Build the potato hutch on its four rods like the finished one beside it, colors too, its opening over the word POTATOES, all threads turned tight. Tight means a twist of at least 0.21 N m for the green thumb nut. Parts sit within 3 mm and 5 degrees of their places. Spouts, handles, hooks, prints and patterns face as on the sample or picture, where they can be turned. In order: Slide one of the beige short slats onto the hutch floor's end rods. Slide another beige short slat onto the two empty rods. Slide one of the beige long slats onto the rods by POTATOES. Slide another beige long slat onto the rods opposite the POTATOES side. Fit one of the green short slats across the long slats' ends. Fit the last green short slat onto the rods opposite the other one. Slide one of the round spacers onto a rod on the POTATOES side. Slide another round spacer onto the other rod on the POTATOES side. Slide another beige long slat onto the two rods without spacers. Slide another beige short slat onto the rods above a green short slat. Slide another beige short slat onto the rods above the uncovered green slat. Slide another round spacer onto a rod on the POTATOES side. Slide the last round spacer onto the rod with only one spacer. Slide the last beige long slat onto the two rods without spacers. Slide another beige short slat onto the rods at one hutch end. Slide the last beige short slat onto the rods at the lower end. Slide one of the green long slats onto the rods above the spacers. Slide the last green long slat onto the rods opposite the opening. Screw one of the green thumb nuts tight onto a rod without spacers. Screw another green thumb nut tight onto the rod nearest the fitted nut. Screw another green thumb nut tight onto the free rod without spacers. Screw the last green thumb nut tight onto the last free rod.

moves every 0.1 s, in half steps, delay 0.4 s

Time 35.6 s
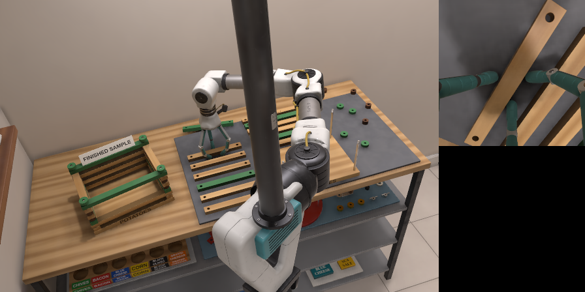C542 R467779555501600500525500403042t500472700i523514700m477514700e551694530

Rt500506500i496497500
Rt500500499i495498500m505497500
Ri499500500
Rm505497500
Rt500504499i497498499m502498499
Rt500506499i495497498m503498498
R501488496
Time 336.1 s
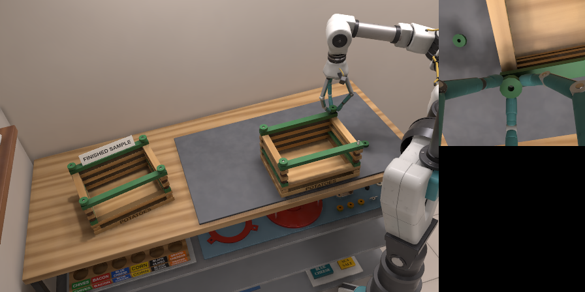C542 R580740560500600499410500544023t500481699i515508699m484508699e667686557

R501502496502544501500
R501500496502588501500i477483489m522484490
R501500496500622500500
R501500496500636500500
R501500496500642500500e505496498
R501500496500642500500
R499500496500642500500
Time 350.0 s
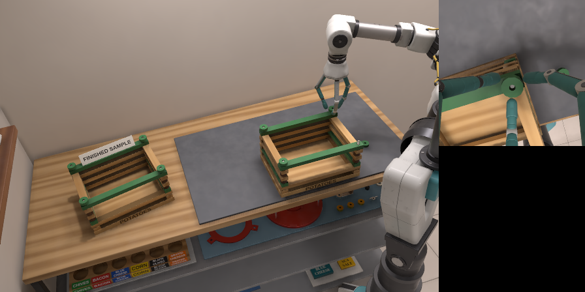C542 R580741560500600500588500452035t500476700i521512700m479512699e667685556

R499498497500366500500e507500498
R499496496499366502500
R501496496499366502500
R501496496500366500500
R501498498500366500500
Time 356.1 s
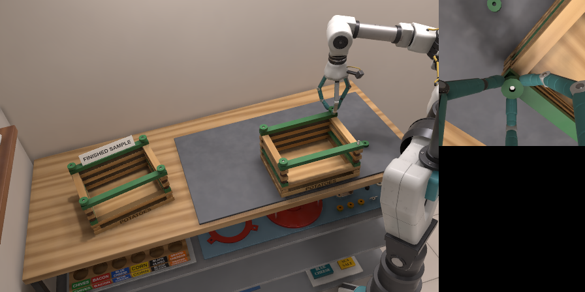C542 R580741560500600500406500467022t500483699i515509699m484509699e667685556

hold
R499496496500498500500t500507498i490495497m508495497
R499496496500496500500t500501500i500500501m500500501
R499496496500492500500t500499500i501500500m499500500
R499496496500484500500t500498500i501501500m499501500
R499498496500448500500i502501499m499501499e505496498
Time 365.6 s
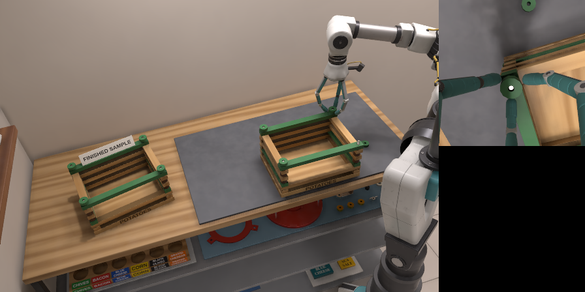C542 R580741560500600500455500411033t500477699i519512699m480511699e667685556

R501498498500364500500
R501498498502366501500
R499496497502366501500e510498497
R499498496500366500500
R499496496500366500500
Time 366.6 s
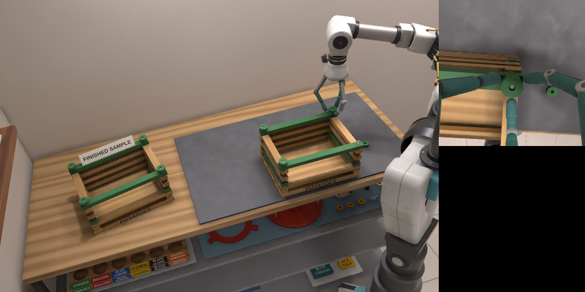C542 R580741559500600500600500490035t500476699i521512699m479512699e667685556

R499498496500366500500
R499496496500366500500
R499498496500366500500
R501498498500366500500
R501498498500372500500
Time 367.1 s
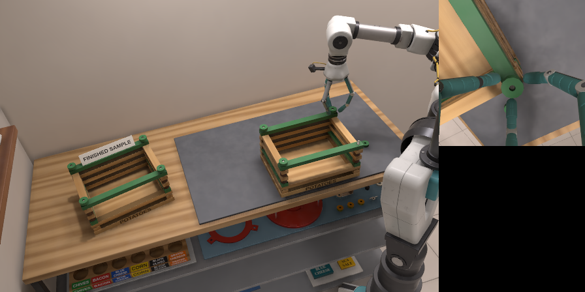C542 R580742560500600500564500577035t500476699i521512699m479512699e667686556

R501496498500408500500
R499496496500450500500
R499498496
hold
hold
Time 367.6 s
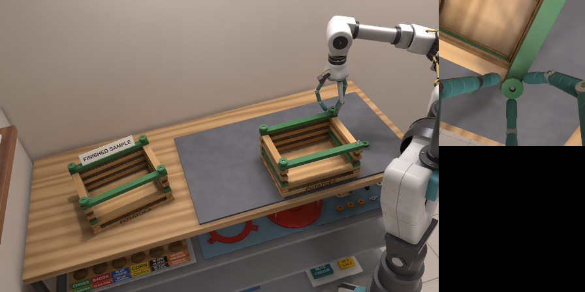C542 R580742560500600500473500596035t500476699i521512699m479512699e667686556

hold
R501498498500502500500t500504500i496498500m504498500
R501496498500504500500
R501496498500506500500i496498500m504498500
R499496496500506500500t500504500i496497500m504498500
R499498496500506500500i496497500m505498500
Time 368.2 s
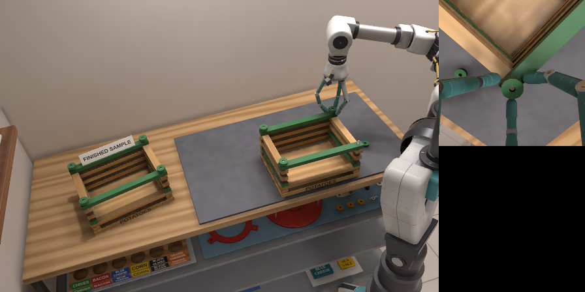C542 R580742559500600500453500588035t500476699i521512699m479512699e667686556

R499498496500512500500t500499500i499499499m502499499
R499498497500548500500t500509497i487492495m514492495
R499498497500590500500t500519493i474485488m526484488e505492498
R499498496500622500500t500527489i465481483m534479483
R501498496500636500500t500525490i465484484
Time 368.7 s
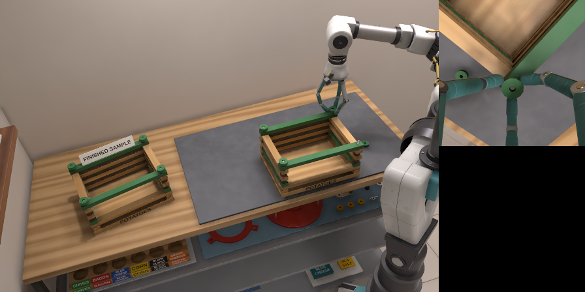C542 R580741559500600500457500590026t500481699i517510700m483510700e667686556

R501498496500640500500
R501496498500642500500t500520493i468488487m528479486
R501496498501642498500t500515495i474492490m521482490
R501498496501642498500
R501498496500640500500t500517495i472492490m523482489e510496497
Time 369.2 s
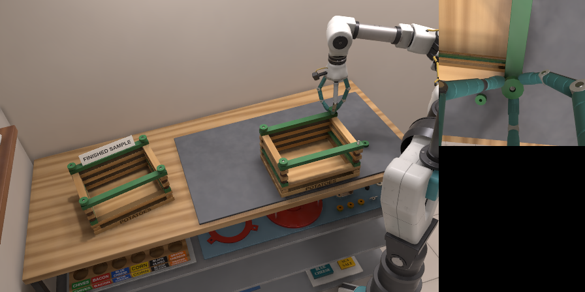C542 R580742559500600499525501597022t500484698i516506699m486511699e667686556

R501498496502640501500t500516495i474492490m522483490
R501498496502640501500i473493490
R499498496500642500500
R499498496500642500500
R499498496500642500500
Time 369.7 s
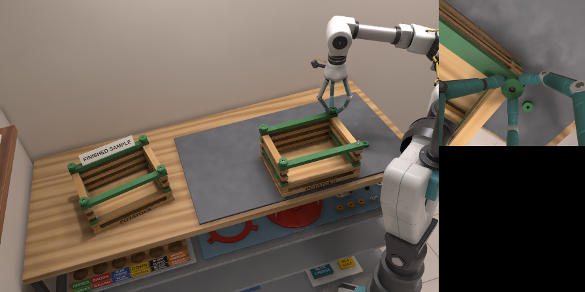C542 R580742560500600500596500529022t500483698i516507699m485510699e667686556

R499498496500640500500e503498499
R499498496500640500500t500517494i471493489m523481488
R499500497500642500500t500520493i467491487m526478486
R499500497500634500500t500522492i464490485m529476485
R499498497500598500500t500523492i461490484m530475484
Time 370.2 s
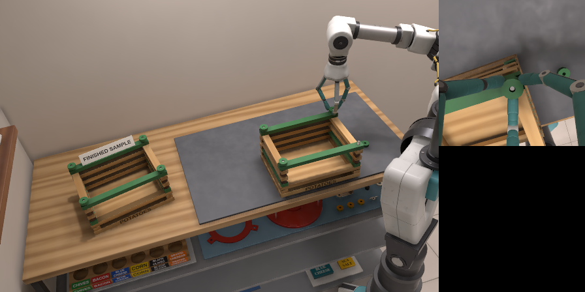C542 R580742560500600500575500434022t500483698i516507699m485510699e667686556

Ri460492484m528473484
Ri459495484m526471484
hold
Ri458497484m526469484
hold
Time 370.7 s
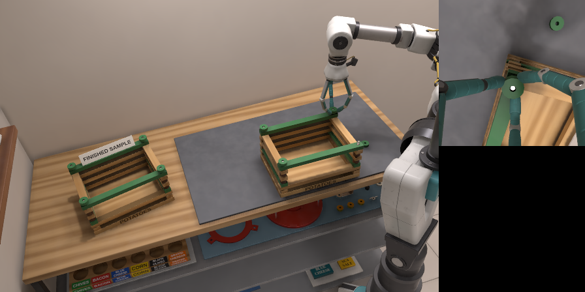C542 R580742560500600500497500400022t500484698i518504699m488513699e667685556

R499498496500520500500i457498483m525469484
R499498496500554500500e505496498
R499498497502566501500t501522492i457498483m525468484
R499498497502550501500
Rt501522492i456499483m525467483
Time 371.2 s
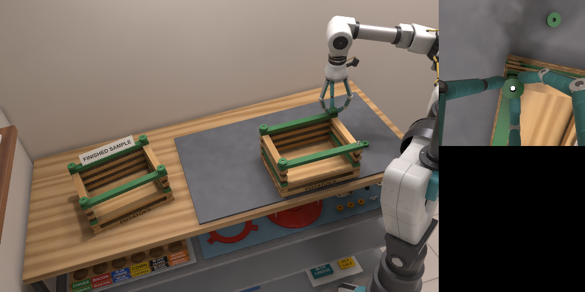C542 R580742560500600500493500400022t500484698i517505699m488512699e667686556

R499498497500510500500
Rt501522492i456500483m524467483
hold
R499498497500506500500
R497498497500522500500
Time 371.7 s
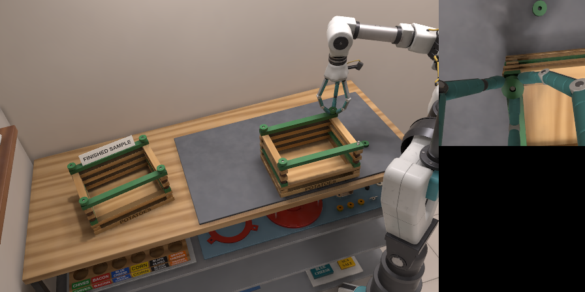C542 R581742560500600500463500407021t500484698i517505699m487512699e667685556

R497498497500540500500
R496498499502538501500
hold
R496498499
hold
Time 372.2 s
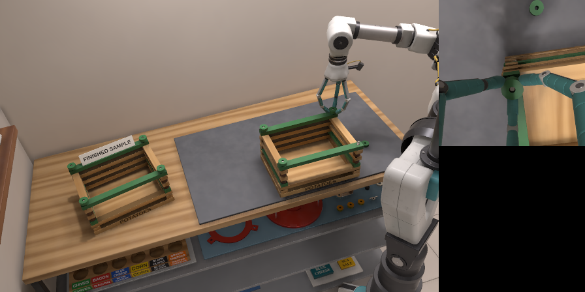C542 R581742559500600500457500410022t500484698i515507699m485510699e667685556

hold
R496498499500460500500t501516494i470492488m522476488
R496498499500420500500t500506498i489499497m507492497
R496498499500400500500t500499500i501500500m500501500
R496496499502406501500i502500500m500502500
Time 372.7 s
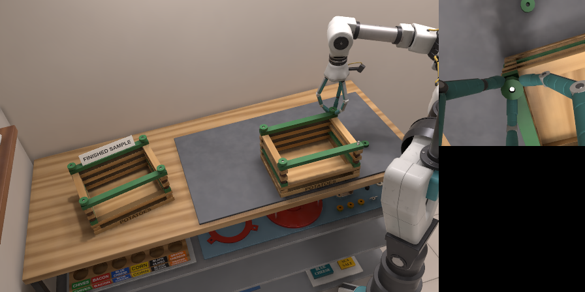C542 R581742559500600500445500416022t500484698i515508699m484510699e667685556

R496478499500434500500t500499500i503499500m501503500e500492500
R504458495500458500500t500498500i502498500m499503500
R520446490500450500500t500497500i502499500m498503500
R540450482500426500500t500498500i503501500m497502500
R559466478500400500500t500497501i503502500
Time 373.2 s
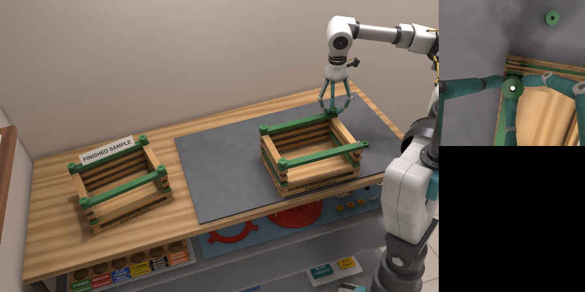C542 R580742560500600500495500400026t500482698i517512699m482509699e667686556

R568482475500384500500t500497501
R573496475500378500500
R571506474500374500500i501501500
R571526472500374500500
R571546472500372500500t500499500
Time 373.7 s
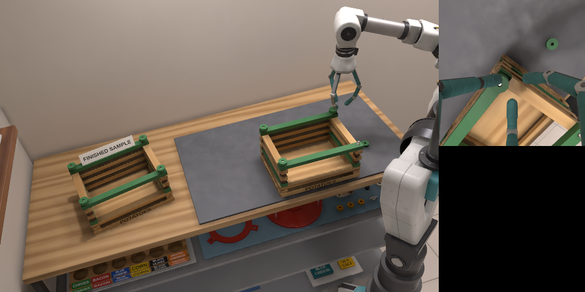C542 R587733557500600500543500410034t500478698i520511699m479512699e671684555

R571568474500374500500
R566582475501382498500
R554600479501404498500
R538610484500430500500
R521608488500458500500
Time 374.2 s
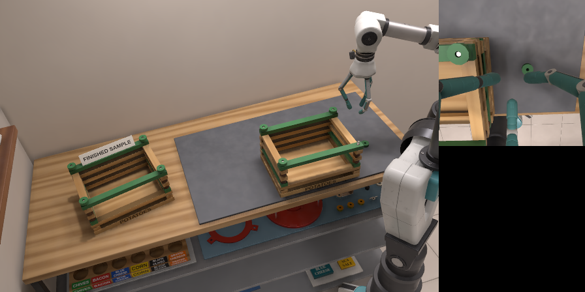C542 R602738552500600500598500479036t500476699i522512699m479513699e686687547

R511598493
R504580495500492500500
R501564496
R501540498
hold
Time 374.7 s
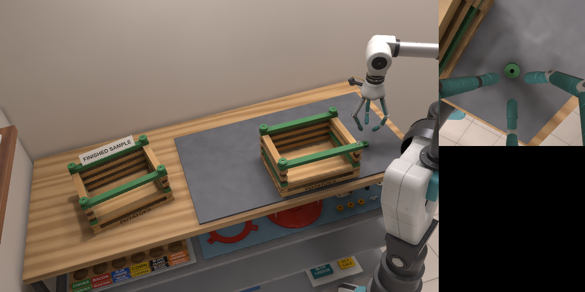C542 R611760549500600500594500535037t500475699i522512699m479513699e698689537

hold
hold
hold
R499508497
R499520497
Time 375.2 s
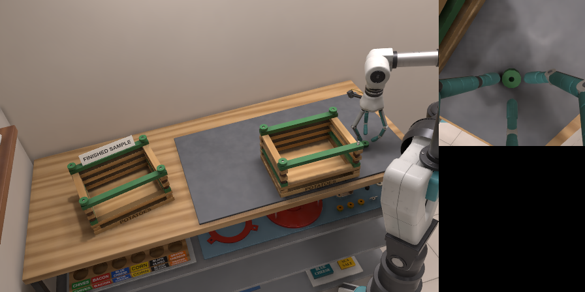C542 R612771549500600500593500537037t500475699i522512699m479513699e699690537

R499530497
R499532497
R499528496
R499524496
R501514496
hold
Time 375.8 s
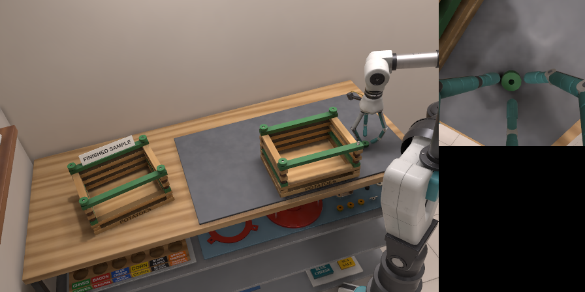C542 R612774550500600500593500537037t500475699i522512699m479513699e699690537

R501500498
hold
hold
Rt500504500i496498500m504498500
hold
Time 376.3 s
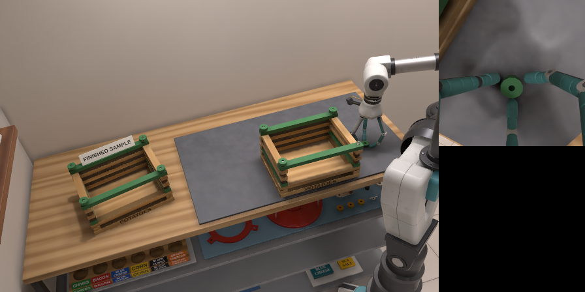C542 R612779549500600500593500537037t500475699i522512699m479513699e698690538

Rm504498500
Rt500504500i496498500m503497500
Rm503497500
Rt500504500i496498500m504497500
Rt500502500i497498499m504498499
Rt500506498i491494497m510495497
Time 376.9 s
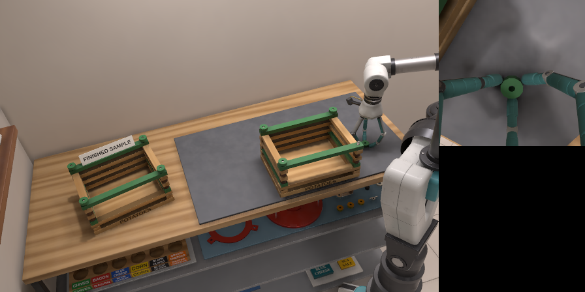C542 R612779549500600500593500537029t500479699i518511699m483511699e698690538

Rt500511496i485491494m515492494
Rt500512496i485491494m515491494
R499488496
R499472496t500510497i485491494
R499444497m515493495
